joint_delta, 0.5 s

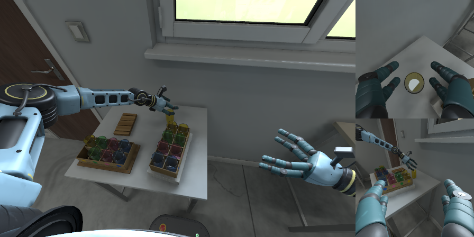R joints -25 18 40 135 -78 79 -143, 370 -248 265, 57 79 -22, 81 -59 -2, 112, tips 19 -66 131, 19 66 131, -19 66 131, -19 -66 131. L joints 92 41 -119 81 -69 16 -108, 644 139 127, 53 -51 -68, -69 -72 0, 61, tips 19 39 131, 19 -39 131, -19 -39 131, -19 39 131. Torso joints 748. Base. Camera 130 13 626, 65 11 -75, 16 -99 0

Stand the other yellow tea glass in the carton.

L498502502499501500495499t500500500i500500500m500500500r500500500 B500500500
